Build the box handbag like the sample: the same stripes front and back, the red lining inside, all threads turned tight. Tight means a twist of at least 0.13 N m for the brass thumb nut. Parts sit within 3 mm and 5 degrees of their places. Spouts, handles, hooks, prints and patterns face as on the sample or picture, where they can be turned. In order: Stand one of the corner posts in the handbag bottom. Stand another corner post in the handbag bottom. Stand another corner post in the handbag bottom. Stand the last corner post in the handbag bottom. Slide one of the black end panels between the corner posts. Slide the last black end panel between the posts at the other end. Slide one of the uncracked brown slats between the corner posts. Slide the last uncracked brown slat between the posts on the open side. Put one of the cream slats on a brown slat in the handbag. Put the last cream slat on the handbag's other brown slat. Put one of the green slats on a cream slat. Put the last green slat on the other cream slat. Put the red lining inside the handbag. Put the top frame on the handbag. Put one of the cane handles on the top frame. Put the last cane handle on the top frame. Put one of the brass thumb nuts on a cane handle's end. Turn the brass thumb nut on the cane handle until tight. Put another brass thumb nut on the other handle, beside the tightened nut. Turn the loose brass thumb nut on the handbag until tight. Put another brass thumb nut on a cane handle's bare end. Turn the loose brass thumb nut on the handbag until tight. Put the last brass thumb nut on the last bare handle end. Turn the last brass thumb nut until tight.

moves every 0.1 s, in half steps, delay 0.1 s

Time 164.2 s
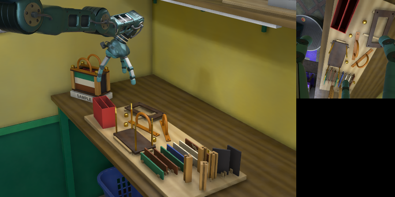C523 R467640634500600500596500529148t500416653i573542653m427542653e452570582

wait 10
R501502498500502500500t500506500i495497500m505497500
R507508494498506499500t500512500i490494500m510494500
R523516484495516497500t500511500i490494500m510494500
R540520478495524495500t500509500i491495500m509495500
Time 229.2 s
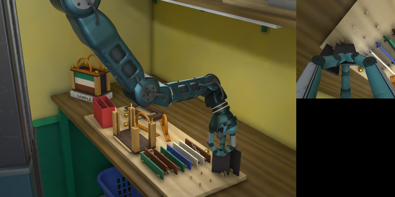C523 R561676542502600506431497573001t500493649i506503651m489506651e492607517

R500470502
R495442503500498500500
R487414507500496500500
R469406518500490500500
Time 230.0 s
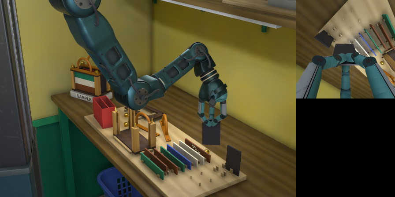C523 R548646550502600506421498561001t500493649i506503651m489506651e484610518

R425438546500474502500
R417462547499470502500
R410482551499468502500
R408494554500468502500
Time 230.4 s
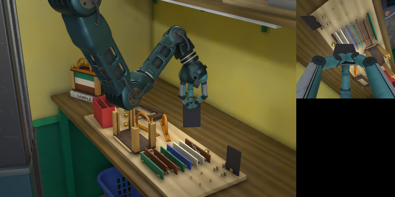C523 R530637560500600506410497543001t500493649i506503651m489506651e477612520

R409498556500468502500
R409500556500468502500
R406502554500466500500
R408502554500466500500
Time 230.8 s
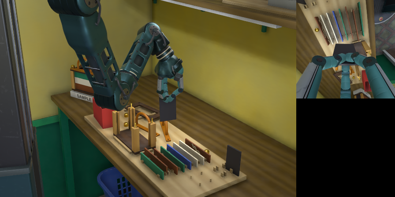C523 R510637572499600506402497520001t500493649i506503651m489506651e468614522

R414504550502470501500
R432514540502476501500
R453526528500484502500
R477528514500492502500
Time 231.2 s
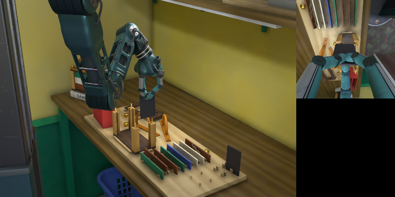C523 R495640581498600505400497501001t500493649i506503651m489506651e462614523

R493522504
R500512500
hold
hold
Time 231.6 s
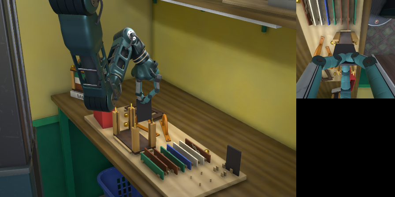C523 R494643582497600506400497500001t500493649i506503651m489506651e462615522

hold
R500502500499498502500
R500506502495494503500
R500508502495494503500
R499510502
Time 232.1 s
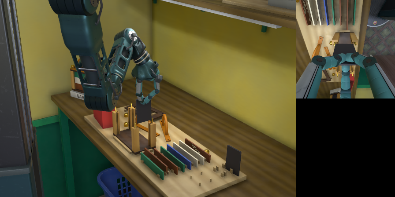C523 R494644582495600503400495497001t500493649i506503651m489506651e462614522

R498512500498500500500
R500510500
R500508500
R500510498
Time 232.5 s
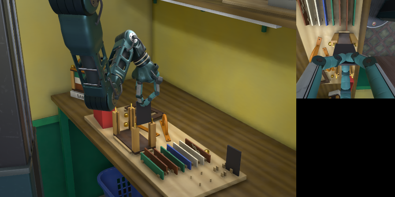C523 R494647582495600502400495497001t500493649i506503651m489506651e462614522

R500512498
R500510500
R500510500
R500510500
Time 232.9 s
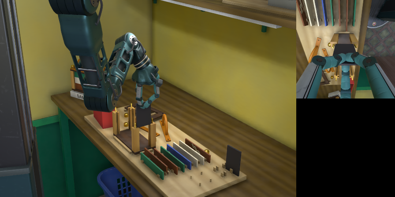C523 R494649582494600502400494497001t500493649i506503651m489506651e462615521

R500508500
hold
hold
hold
R500506500
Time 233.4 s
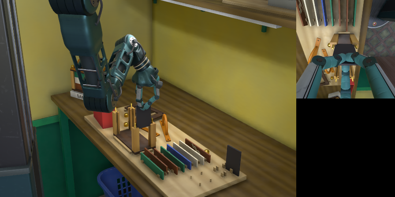C523 R494650582494600502400495497001t500493649i506503651m489506651e462615521

R500514500
R500530500
R502548500500498500500
R502562500
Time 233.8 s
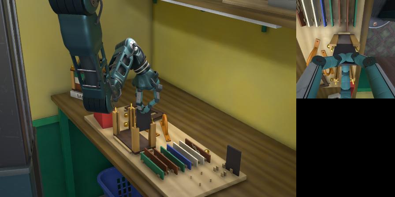C523 R494657582494600502400494497001t500493649i506503651m489506651e461616519

R500568500
R500564500
R500556498
R500536500502498500500
